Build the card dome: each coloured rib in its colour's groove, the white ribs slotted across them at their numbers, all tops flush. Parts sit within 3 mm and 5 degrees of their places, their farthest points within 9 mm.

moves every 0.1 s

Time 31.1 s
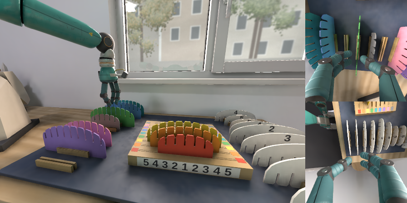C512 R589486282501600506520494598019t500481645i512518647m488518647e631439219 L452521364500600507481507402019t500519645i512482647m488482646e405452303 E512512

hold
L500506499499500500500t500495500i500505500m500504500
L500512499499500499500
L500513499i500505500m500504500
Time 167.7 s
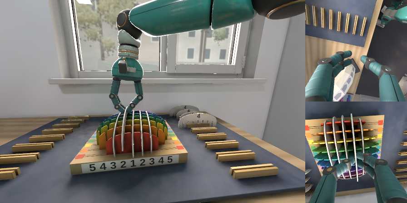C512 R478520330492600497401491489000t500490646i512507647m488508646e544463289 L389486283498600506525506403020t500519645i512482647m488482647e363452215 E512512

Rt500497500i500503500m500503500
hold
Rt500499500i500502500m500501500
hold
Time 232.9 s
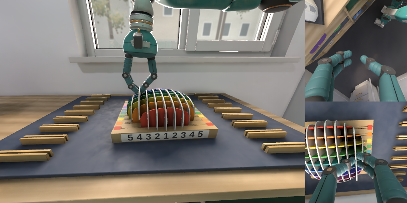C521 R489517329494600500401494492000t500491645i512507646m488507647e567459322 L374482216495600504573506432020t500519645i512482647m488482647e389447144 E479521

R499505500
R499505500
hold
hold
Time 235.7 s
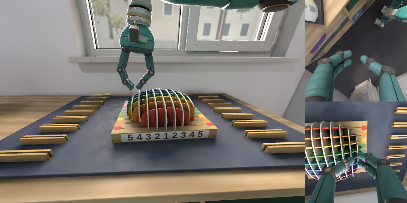C521 R486514328489599499401489493006t500488645i512511646m488512647e567459322 L374482216495600504573506432020t500519645i512482647m488482647e389447144 E479521

R500503500
R500504500
R501505499
R501505499
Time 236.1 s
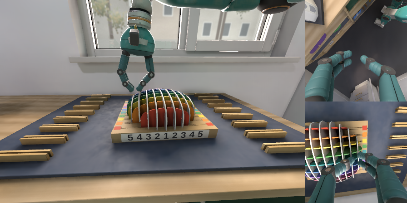C521 R486516328489599499401489493006t500488645i512511646m488512647e567459322 L374482216495600504573506432020t500519645i512482647m488482647e389447144 E479521

R500505500
R500505500
R500505500t500499500
R500505500
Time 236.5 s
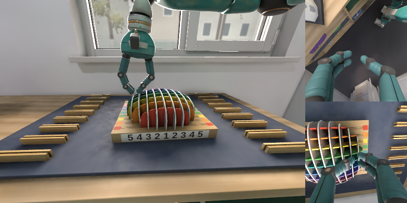C521 R486517328489599499401489493005t500489645i512511646m488512647e567460322 L374482216495600504573506432020t500519645i512482647m488482647e389447144 E479521

R500505500t500498501
R500500500
Rt500497502
hold
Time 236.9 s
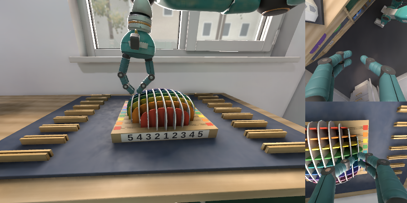C521 R486517328489599499401489493006t500488645i512511646m488512647e567460322 L374482216496600504573506432020t500519645i512482647m488482647e389447144 E479521

Rt500497501
hold
hold
Rt500498501
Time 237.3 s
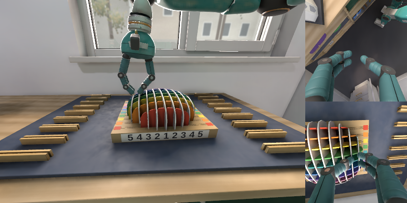C521 R486517328489599499401489493008t500486646i512511646m488512647e567460322 L374482216495600504573506432020t500519645i512482647m488482647e389447144 E479521

Rt500501500
R502499495
R504497488
R506498481500500499500
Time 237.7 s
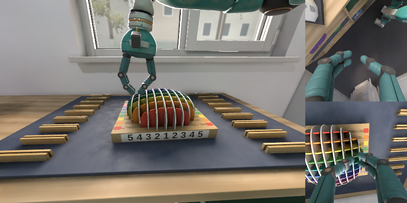C521 R487517325489599499401489493007t500487646i512511646m488512647e568460322 L374481216495600504573506432020t500519645i512482647m488482647e389447144 E479521

R507500477500500498500
R506505479500500498500
R504511485500500498500
R502511492
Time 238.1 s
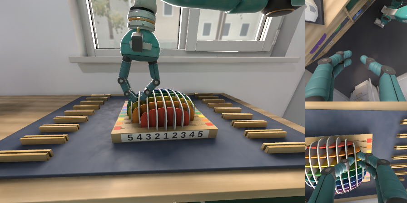C521 R490520317492600499401492492007t500487646i512511646m488512647e569461322 L374482216496600504573506432020t500519645i512482647m488482647e389447144 E479521

hold
R500501499
hold
hold
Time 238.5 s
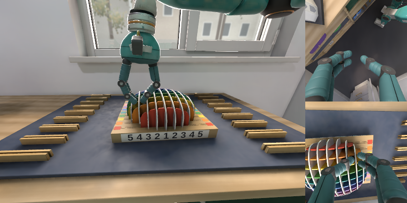C521 R490520317492600499401492492007t500487646i512511646m488512647e569462322 L374481216495600504573506432020t500519645i512482647m488482647e389447144 E479521

hold
hold
R499500500
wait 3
R499500500
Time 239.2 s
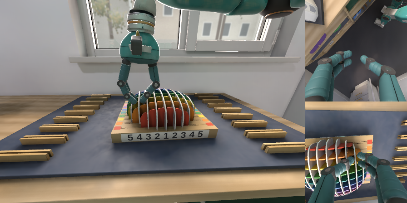C521 R489520317492600499401492492007t500487646i512511646m488512647e569462322 L374482216495600504573506432020t500519645i512482647m488482647e389447144 E479521

R497501500
R497501500
R498501500
R499501500
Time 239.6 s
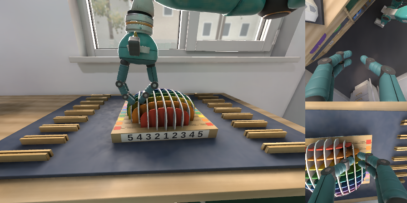C521 R488521317492600499401492493007t500487646i512511646m488512647e568462322 L374482216495600504573506432020t500519645i512482647m488482647e389447144 E479521

R499502500
R499503500t500501499
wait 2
R500500500
hold
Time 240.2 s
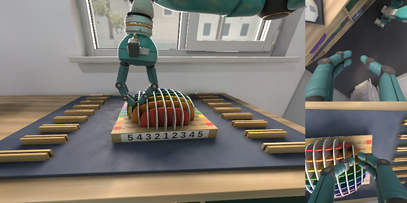C521 R488521317492600499401492492007t500487645i512511646m488512647e567462322 L374482216495600504573506432020t500519645i512482647m488482647e389447144 E479521

R501499500
R502498500
R502492501t500501500
R501485504500500501500
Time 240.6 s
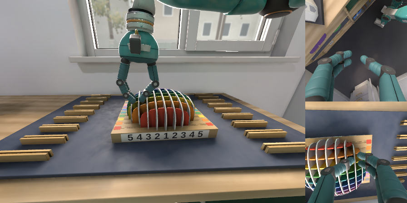C521 R489519317492600499401492492006t500488645i512511646m488512647e568462322 L374481216495600504573506432020t500519645i512482647m488482647e389447144 E479521

R498485511
R495492521500500501500
R493498525500500502500
R494501523
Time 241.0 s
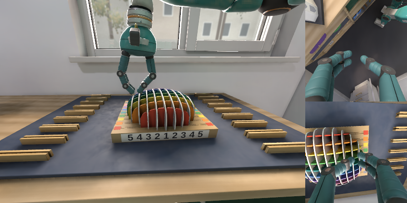C521 R487516325490599499401490493006t500488645i512511646m488512647e568460322 L374482216495600504573506432020t500519645i512482647m488482647e389447144 E479521

R496501515500500501500
R498500506
hold
R500500500
hold
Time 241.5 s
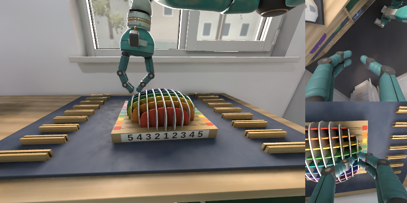C521 R486516328489599499401489493006t500488645i512511646m488512647e567461322 L374482216495600504573506432020t500519645i512482647m488482647e389447144 E479521

R500502501
R500503501e500498500
R500504501
hold
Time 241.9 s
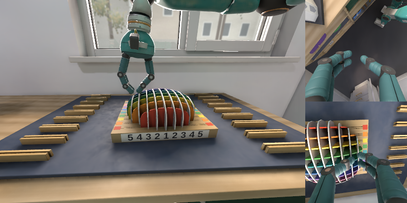C521 R486517329489599499401489493006t500488645i512511646m488512647e567460322 L374481216495600504573506432020t500519645i512482647m488482647e389447144 E479521

R501502500
R501503499
R500504499t500499500
R500504499
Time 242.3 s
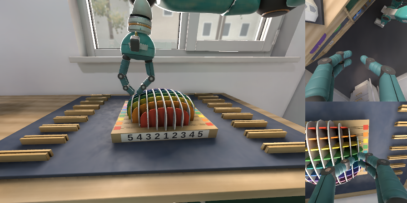C521 R486518328489599499401489493006t500488645i512511646m488512647e567461322 L374481216495600504573506432020t500519645i512482647m488482647e389447144 E479521

hold
Rt500499501
hold
hold
R500499500t500497501i500501500
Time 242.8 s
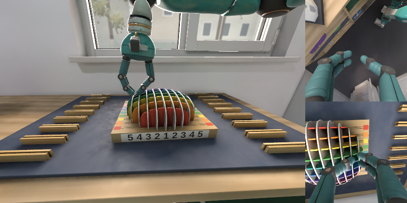C521 R486518328489599499401489493006t500489645i512511646m488512647e567461322 L374482216495600504573506432020t500519645i512482647m488482647e389447144 E479521

R500491500t500488501i500509500m500509500
R500480500t500478500i500517500m500516500
R500468498t500484499
R500460497t500492499
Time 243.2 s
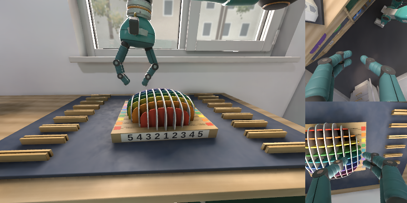C521 R486508328489599499401489493038t500470645i512525647m488525647e567458322 L374481216495600504573506432020t500519645i512482647m488482647e389447144 E479521

R501458493
R501461490t500501500e498479498
R501469490e498482498
R501479491e499486498
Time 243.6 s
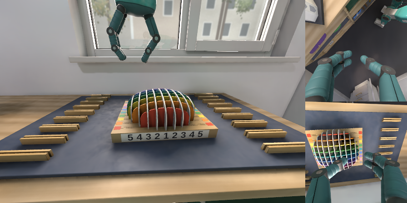C521 R486494325489599499401489493040t500470645i512528647m488527647e566449321 L374481216495600504573506432020t500519645i512482647m488482647e389447144 E479521

R501490495e499494499
hold
R500501500500500500500
hold
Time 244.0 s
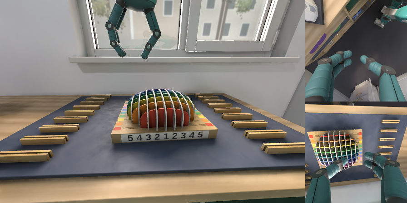C521 R487492323489599499401489493040t500471645i512528647m488527647e566448321 L374482216496600504573506432020t500519645i512482647m488482647e389447144 E479521

hold
hold
hold
hold
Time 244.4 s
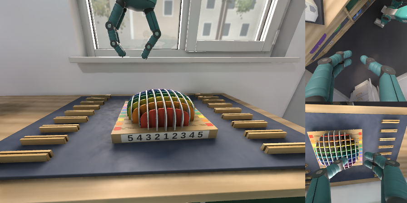C521 R487492323489599499401489493040t500471645i512528647m488527647e566448321 L374482216495600504573506432020t500519645i512482647m488482647e389447144 E479521

hold
hold
hold
hold
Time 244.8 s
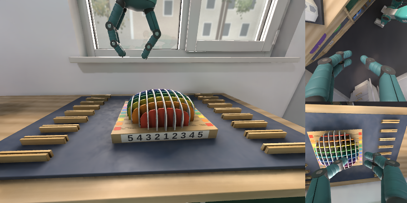C521 R487492323489599499401489493040t500471645i512528647m488527647e566448321 L374482216495600504573506432020t500519645i512482647m488482647e389447144 E479521

done
